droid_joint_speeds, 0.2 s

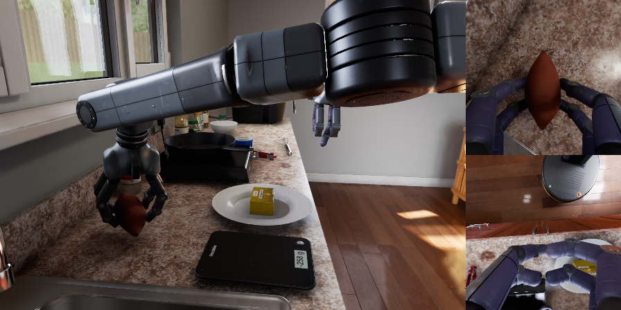R joints 101 61 -98 132 95 -88 -35, 503 -162 160, 0 0 -100, -27 96 0, 0, tips 0 0 176, 22 14 130, -22 13 130, -22 -13 130. L joints 91 39 -110 48 -69 62 -125, 836 314 65, 25 -14 -96, -63 -77 -5, 52, tips 22 35 176, 22 -36 176, -22 -34 176, -22 36 175. Torso joints 706. Camera 343 821 390, 41 -87 -28, -90 -43 0

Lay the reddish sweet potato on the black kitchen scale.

[0.00, -0.01, 0.00, -0.01, 0.00, 0.00, -0.01, 1.00, 0.000, 0.000, 0.000, 0.000, 0.000, 0.000, 0.000, 0.000, 0.000, 0.000, 0.000, 0.000, 0.10, 0.08, 0.01, 0.13, -0.05, 0.07, 0.07, 0.75, 0.000, 0.000, 0.000, 0.000, 0.000, 0.000, 0.000, 0.000, 0.000, 0.000, 0.000, 0.000, 0.000]
